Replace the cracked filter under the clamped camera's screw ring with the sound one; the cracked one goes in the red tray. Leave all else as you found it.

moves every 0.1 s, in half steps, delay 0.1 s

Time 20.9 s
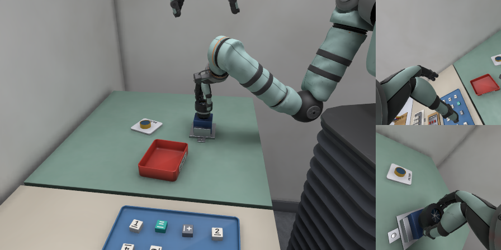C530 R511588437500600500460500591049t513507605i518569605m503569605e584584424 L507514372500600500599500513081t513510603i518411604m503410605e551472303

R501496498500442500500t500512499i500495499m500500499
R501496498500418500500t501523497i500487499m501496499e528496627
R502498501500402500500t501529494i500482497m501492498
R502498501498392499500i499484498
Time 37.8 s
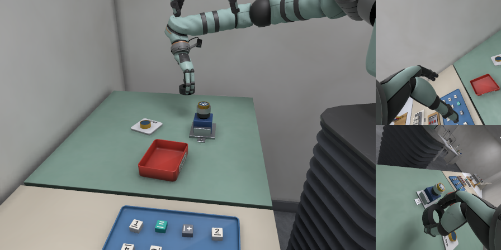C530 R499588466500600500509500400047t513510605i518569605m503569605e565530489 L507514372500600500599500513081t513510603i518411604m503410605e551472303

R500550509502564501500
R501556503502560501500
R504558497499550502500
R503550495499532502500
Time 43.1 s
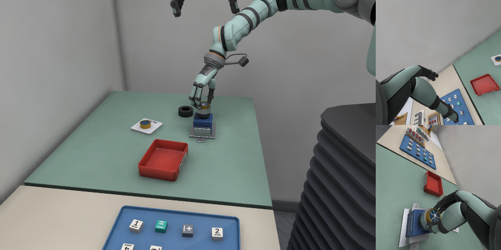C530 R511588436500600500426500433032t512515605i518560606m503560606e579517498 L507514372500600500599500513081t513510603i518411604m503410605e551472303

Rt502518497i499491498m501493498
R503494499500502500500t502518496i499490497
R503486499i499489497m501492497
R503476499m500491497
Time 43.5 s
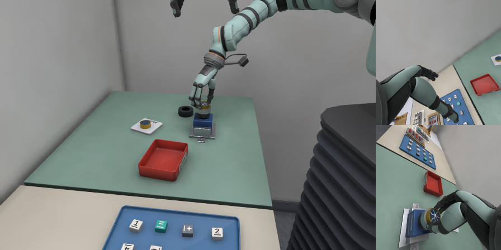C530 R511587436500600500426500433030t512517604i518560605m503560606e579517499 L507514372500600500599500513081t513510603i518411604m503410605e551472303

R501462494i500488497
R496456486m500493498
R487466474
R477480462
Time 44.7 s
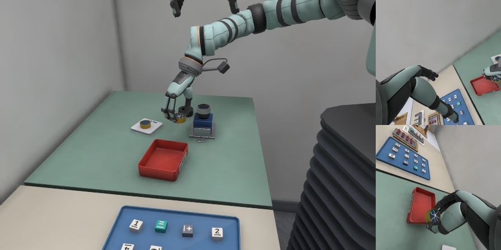C530 R491584404501600500426501433029t513517604i518559605m503558605e552535476 L507514372500600500599500513081t513510603i518411604m503410605e551472303

R475520454
R484530463
R489538475
R493540484
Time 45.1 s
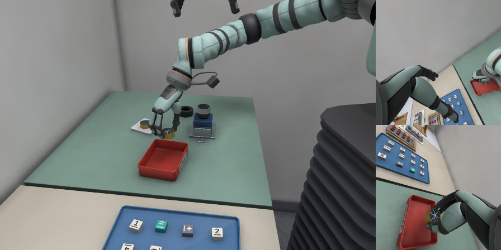C530 R485590395501600500426501433029t513517604i518559605m503558605e548541467 L507514372500600500599500513081t513510603i518411604m503410605e551472303

R499534493
R502524497t500512498i499492499m501495499
R503512499
hold
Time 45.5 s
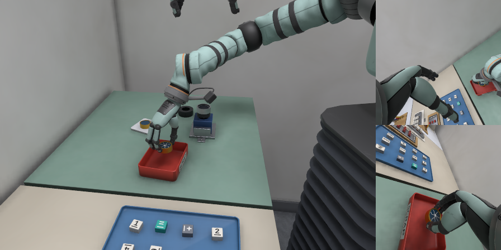C530 R485598393500600500426500433030t513517604i518560606m504559606e548544465 L507514372500600500599500513081t513510603i518411604m503410605e551472303

hold
hold
hold
R503508499t501514497i500491498m500495498
R503520499
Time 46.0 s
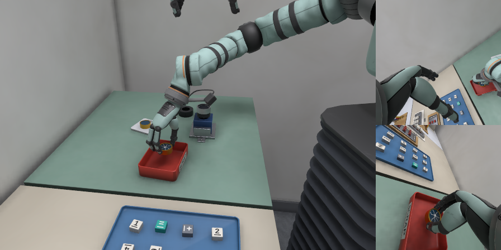C530 R485598393500600500426500433030t512516605i518559606m504559606e549545465 L507514372500600500599500513081t513510603i518411604m503410605e551472303

R503526499
R503526499
R503524499t501515496m500494498
R504518497i499490497
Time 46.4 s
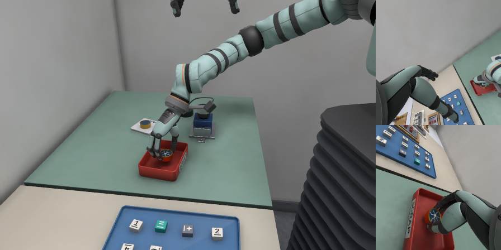C530 R485605394500600500426500433030t513517605i518559606m504559606e550548464 L507514372500600500599500513081t513510603i518411604m503410605e551472303

R503512499
R501508498t502515497
hold
R503498499
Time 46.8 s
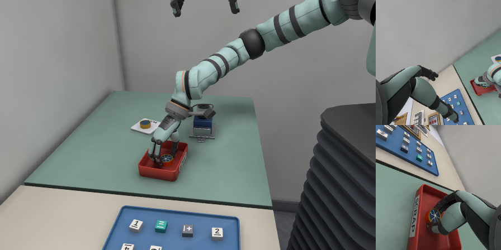C530 R485608393500600500426500433030t513517604i518559605m503558605e550549463 L507514372500600500599500513081t513510603i518411604m503410605e551472303

hold
hold
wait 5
Rt500508499i500495499m500498499
Rt499500500i500499500m500499500
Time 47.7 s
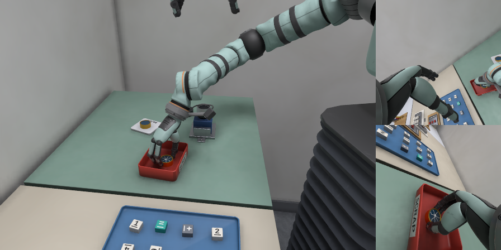C530 R485608394500600500426500433030t513516604i518559605m503558605e550549463 L507514372500600500599500513081t513510603i518411604m503410605e551472303

Rt500499500i500501500m500501500
R503494499t500499500i500502500m500502500
R503482499t500499500i500503500m500503500
R504466497t500498500i500503500m500503500
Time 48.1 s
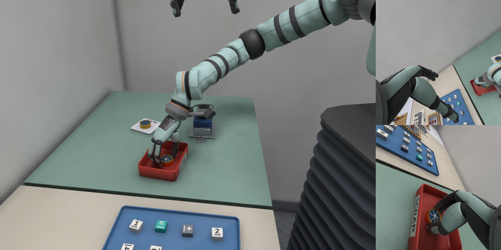C530 R485607394500600500426500433034t513514604i518561605m503560605e550548463 L507514372500600500599500513081t513510603i518411604m503410605e551472303

R503448499t500492500i500509500m500510500
R501438503t500488500i500513500m500514500
R497442510t500491500
R492454523
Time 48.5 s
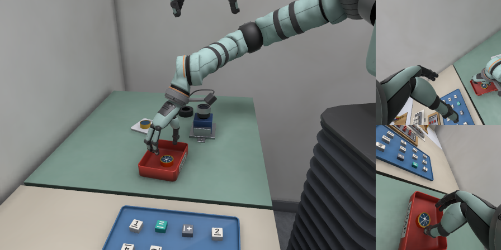C530 R484595395500600500426500433056t513504605i518573606m503573606e548543467 L507514372500600500599500513081t513510603i518411604m503410605e551472303

R484470541
R477486558
R470494575
R465498588
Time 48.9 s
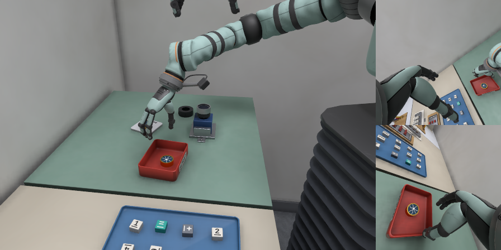C530 R479592408500600500426500433060t513503604i518575606m503575605e550538472 L507514372500600500599500513081t513510603i518411604m503410605e551472303

R460498592
R460498592
R463498587
R468500578
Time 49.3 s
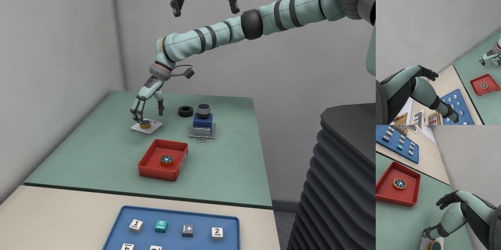C530 R470592428500600499426500433060t513503604i518575606m503575605e552536475 L507514372500600500599500513081t513510603i518411604m503410605e551472303

R476504564
R482512549
R488524534
R493532521
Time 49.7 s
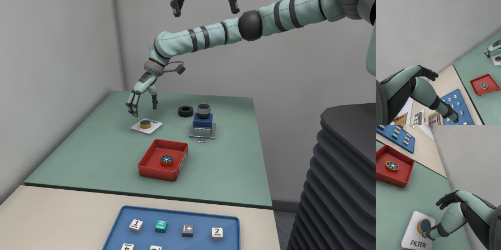C530 R465596440500600499426500433060t513503604i518575606m503575605e551538473 L507514372500600500599500513081t513510603i518411604m503410605e551472303

R498530508
R502522501
R504510497
hold
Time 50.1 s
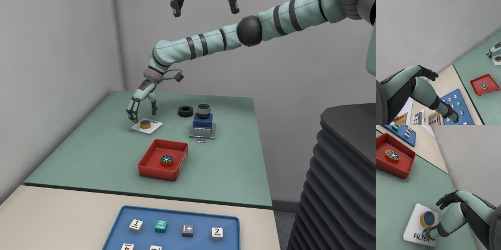C530 R464602442500600500426500433060t513503604i518575606m503575605e550541471 L507514372500600500599500513081t513510603i518411604m503410605e551472303

hold
R503496499
R503498499t500503500i500498500m500497500
R501506498t500509500i500492500m500492500
R502516497t500512500i500489500m500488500
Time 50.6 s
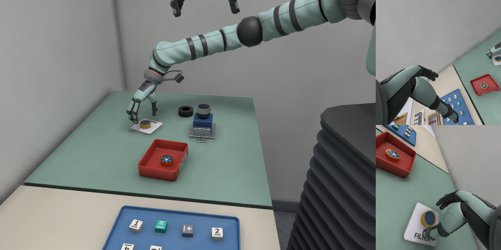C530 R464603442500600500426500433054t513506605i518572606m503572606e550541470 L507514372500600500599500513081t513510603i518411604m503410605e551472303

R502518497t500512500i500489500m500488500
R503516499t500511500i500488500m500487500
R504508497t500510500i500494500m500494500
R503502499t500498500i500496500m500499500
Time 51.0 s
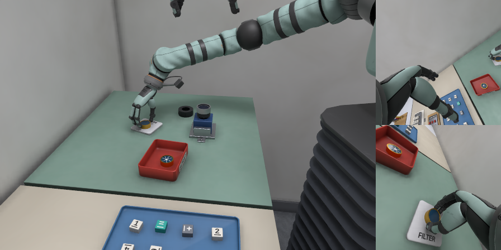C530 R464607442500600500426500433031t513516605i518560606m503559606e550543468 L507514372500600500599500513081t513510603i518411604m503410605e551472303

R503500499t501505499i499496499m500498499
Rt501511497i499492498m500496498
Rt502517496i499490497m500494498
hold
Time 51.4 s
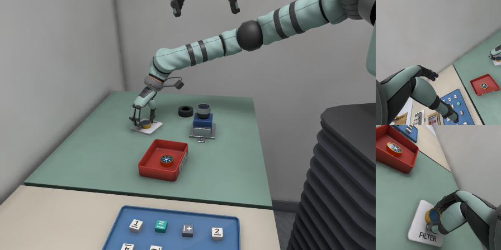C530 R464607442500600500426500433030t513517604i518559605m503559605e550544468 L507514372500600500599500513081t513510603i518411604m503410605e551472303

Rt501517496i500489497m500494498
R504494497
R504480497
R504464497
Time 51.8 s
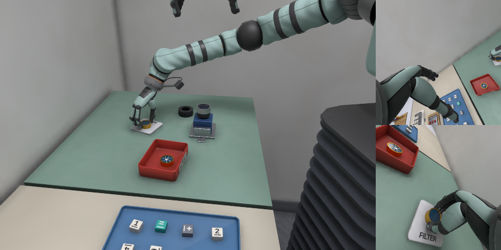C530 R464606442500600500426500433029t513517604i518559605m503558605e550543469 L507514372500600500599500513081t513510603i518411604m503410605e551472303

R511450497
R522440498
R534442496e520466546
R549448495
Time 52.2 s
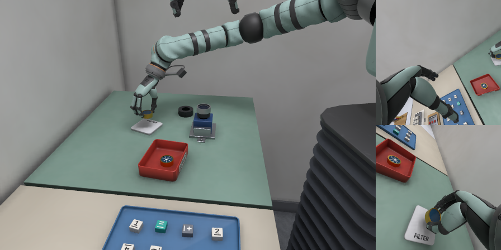C530 R468595441500600500426500433029t513517604i518559605m503558605e554537477 L507514372500600500599500513081t513510603i518411604m503410605e551472303

R566452493
R579452489
R591454489
R595456489
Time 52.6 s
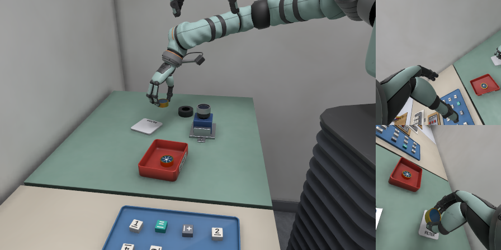C530 R485585440499600500425500433029t513517604i518559605m503558605e565527490 L507514372500600500599500513081t513510603i518411604m503410605e551472303

R594464488
R591476489
R581488490
R567496491
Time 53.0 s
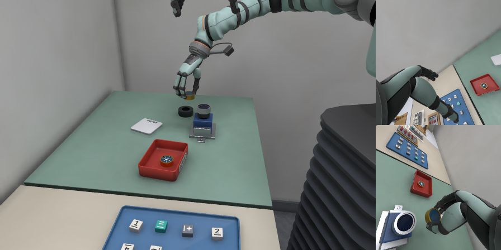C530 R504580437499600500426500433029t513517604i518559605m503558605e576516497 L507514372500600500599500513081t513510603i518411604m503410605e551472303

R550510493
R532522495
R518522496
R508518498
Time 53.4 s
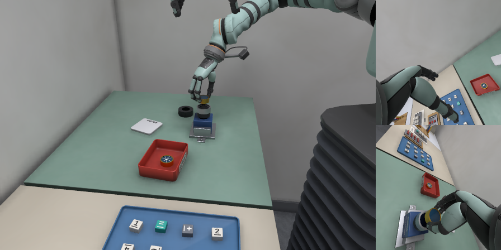C530 R512584437500600500426500433029t513517604i518559605m503558605e580515499 L507514372500600500599500513081t513510603i518411604m503410605e551472303

hold
R501500498
hold
hold
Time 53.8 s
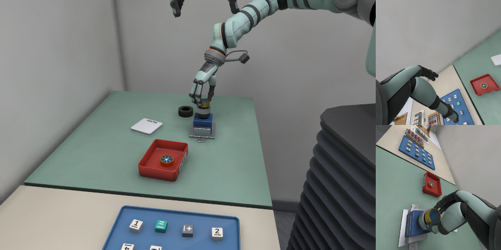C530 R512585437500600500426500433029t513517604i518559605m503558605e579516499 L507514372500600500599500513081t513510603i518411604m503410605e551472303

hold
R501498498
R501502498
R501504498
R501504498
R503504499
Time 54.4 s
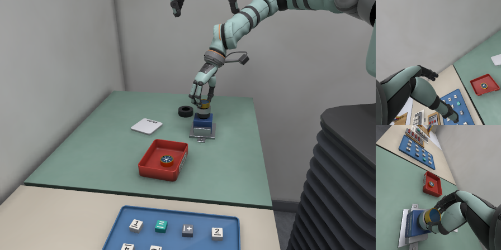C530 R511586437500600500426500433029t513517604i518559605m503558605e579518499 L507514372500600500599500513081t513510603i518411604m503410605e551472303

R503502499
R503500499
R504500497
hold
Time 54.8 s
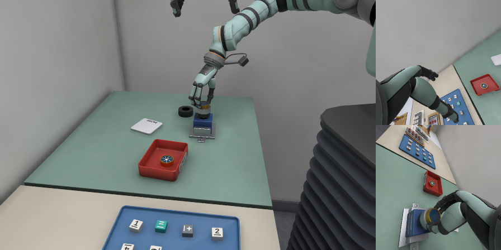C530 R511588437500600500426500433029t513517604i518559605m503558605e579518499 L507514372500600500599500513081t513510603i518411604m503410605e551472303

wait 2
Rt500509499i499494499m501497500
R503498499502498501500t500501500i500500501m500500501
Rt500499500i500501500m500501500
R501496498500500500500t500499500i500502500m500502500
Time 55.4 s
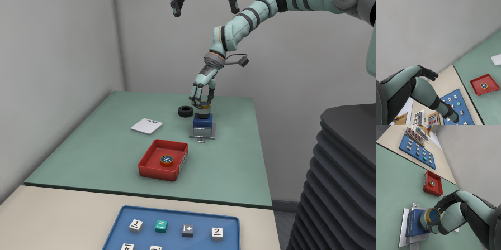C530 R511588437499600500426500433031t513516605i518560606m503558605e579518499 L507514372500600500599500513081t513510603i518411604m503410605e551472303

R501484498t500498500i500502500m500503500
R501470498t500498500i500503500m500503500
R500460504t500492500i500508500m500510500
R497458514500498500500t500488500i500513500m500515500
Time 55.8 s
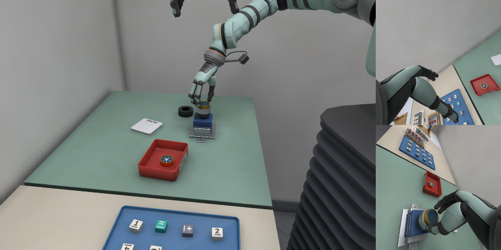C530 R511584437500600500426500433037t512513605i518563606m503562605e580514499 L507514372500600500599500513081t513510603i518411604m503410605e551472303

R488472530500492500500t500484500i500517500m500518500
R481488547500486500500t500486500i500515500m500515500
R473496561500486500500
R468502569500486500500
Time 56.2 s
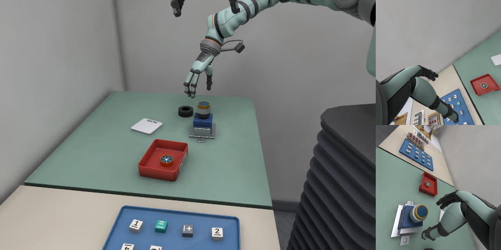C530 R508579445500600500431500428073t512496605i518582606m503582606e581511499 L507514372500600500599500513081t513510603i518411604m503410605e551472303

R472502567500484500500m501502500
R477504558502484501500
R480510548502484501500
R482516540502486501500
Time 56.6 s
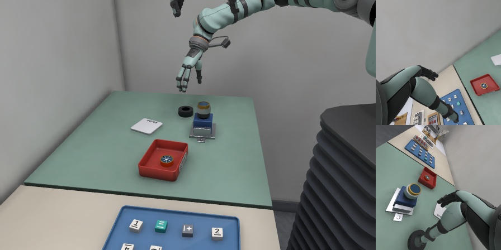C530 R501581460500600500440500420078t512494605i518584606m504584606e580516499 L507514373500600500599500513081t513510603i518411604m503410605e551472303

R487524532502486501500
R492534523502486501500
R497544514500486500500
R498552508500486500500
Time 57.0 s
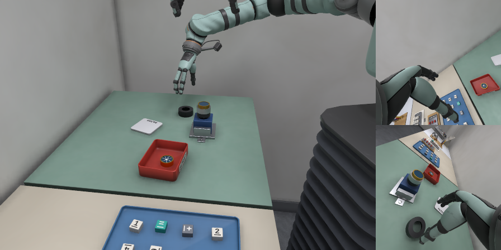C530 R498588467500600500450500414077t512494605i518584606m504584606e577525496 L507514372500600500599500513081t513510603i518411604m503410605e551472303

R501552503502488501500
R503546499502490501500
R503534499502494501500
R501522498
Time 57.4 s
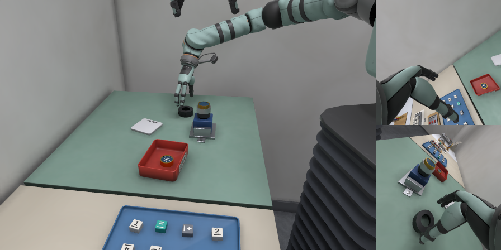C530 R498600467500600499457499410077t512494605i518584606m504584606e574533493 L507514372500600500599500513081t513510603i518411604m503410605e551472303

R502508497
hold
R503496499
R503496499
